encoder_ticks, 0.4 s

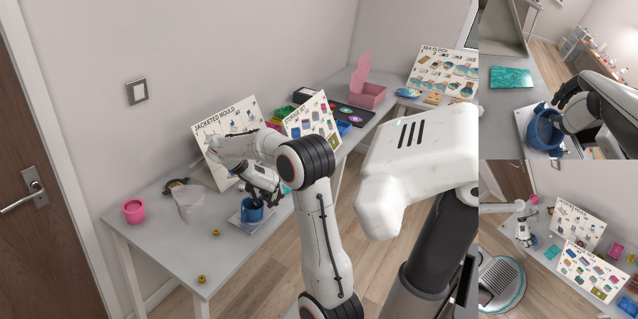R joints 22 18 102 -66 100 100, 445 -313 76, -4 -5 -100, -77 -63 7, 23, tips 22 43 176, 34 87 178, 9 88 178, -14 59 84, -31 57 77. Torso joints 368. Base. Camera -31 475 879, 50 -66 -56, -80 -61 1
2301,2258,3206,1292,3184,3183,23,22,43,176,34,87,178,9,88,178,-14,59,84,-31,57,77,368,0,0,2048

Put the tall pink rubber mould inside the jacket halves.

2301,2224,3164,1255,3269,3099,22,21,44,176,33,88,178,9,89,178,-14,58,92,-30,56,83,368,0,0,2048
